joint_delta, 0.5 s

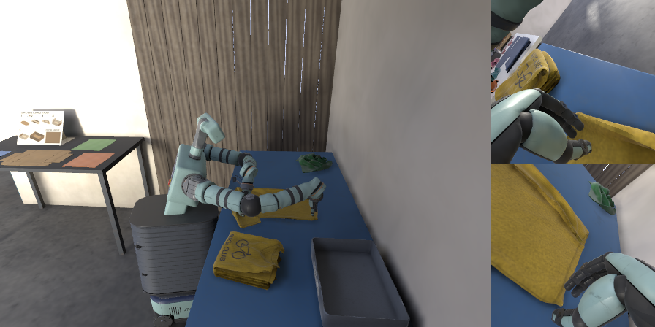R joints 94 73 -62 64 141 -86 -28, 676 -333 62, 2 -7 -100, 46 89 -5, 26, tips 13 20 104, 18 59 105, 4 59 105. L joints 109 1 -60 81 112 -83 11, 342 -260 49, 2 5 -100, 39 92 6, 14, tips 13 -26 105, 18 -53 105, 3 -53 106. Torso joints 91. Base. Camera 202 -1406 848, 13 90 -42, 99 -15 -2

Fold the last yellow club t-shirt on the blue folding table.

R488474516473515506462504t500498500i500502500m500502500 L488492508477467530491516t500508500i500492500m500492500 B500500500
